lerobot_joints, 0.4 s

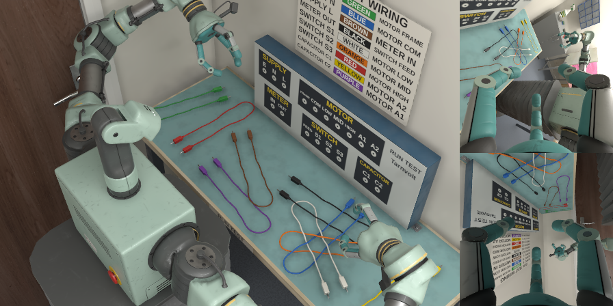R joints 79 90 -66 116 -67 71 55, 407 -315 307, 33 74 -58, -65 62 43, 67, tips 0 -48 147, 33 19 147, -33 19 147. L joints 90 61 -62 93 -70 96 -72, 467 212 407, 0 -86 -50, 9 -50 86, 66, tips 0 48 147, 32 -18 147, -32 -18 147. Torso joints 395. Base. Camera -261 -752 1411, 40 54 -75, 78 -62 -3
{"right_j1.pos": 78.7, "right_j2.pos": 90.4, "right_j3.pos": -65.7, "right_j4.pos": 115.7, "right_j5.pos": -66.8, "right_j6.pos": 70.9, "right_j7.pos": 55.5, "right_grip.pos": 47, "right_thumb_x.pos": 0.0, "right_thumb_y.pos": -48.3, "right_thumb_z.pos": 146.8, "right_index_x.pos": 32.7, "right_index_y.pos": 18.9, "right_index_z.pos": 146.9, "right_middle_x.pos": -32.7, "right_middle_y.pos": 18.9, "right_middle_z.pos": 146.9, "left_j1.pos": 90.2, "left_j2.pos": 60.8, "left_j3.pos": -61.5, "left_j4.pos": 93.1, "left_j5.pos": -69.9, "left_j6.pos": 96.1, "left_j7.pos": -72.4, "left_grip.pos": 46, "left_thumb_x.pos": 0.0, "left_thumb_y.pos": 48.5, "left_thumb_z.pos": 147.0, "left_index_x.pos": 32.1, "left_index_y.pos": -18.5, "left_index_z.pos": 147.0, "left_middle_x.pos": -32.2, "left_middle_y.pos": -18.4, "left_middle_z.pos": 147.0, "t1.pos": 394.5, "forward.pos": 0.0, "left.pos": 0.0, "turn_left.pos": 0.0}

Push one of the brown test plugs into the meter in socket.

{"right_j1.pos": 77.4, "right_j2.pos": 100.0, "right_j3.pos": -83.4, "right_j4.pos": 117.2, "right_j5.pos": -31.8, "right_j6.pos": 31.8, "right_j7.pos": 25.8, "right_grip.pos": 26, "right_thumb_x.pos": 0.0, "right_thumb_y.pos": -29.0, "right_thumb_z.pos": 146.8, "right_index_x.pos": 21.2, "right_index_y.pos": 12.3, "right_index_z.pos": 147.0, "right_middle_x.pos": -21.2, "right_middle_y.pos": 12.3, "right_middle_z.pos": 147.0, "left_j1.pos": 72.0, "left_j2.pos": 68.7, "left_j3.pos": -53.2, "left_j4.pos": 101.7, "left_j5.pos": -49.6, "left_j6.pos": 65.5, "left_j7.pos": -58.7, "left_grip.pos": 27, "left_thumb_x.pos": 0.0, "left_thumb_y.pos": 28.1, "left_thumb_z.pos": 147.0, "left_index_x.pos": 20.9, "left_index_y.pos": -12.0, "left_index_z.pos": 147.1, "left_middle_x.pos": -20.9, "left_middle_y.pos": -12.0, "left_middle_z.pos": 147.1, "t1.pos": 394.5, "forward.pos": 0.0, "left.pos": 0.1, "turn_left.pos": 0.0}
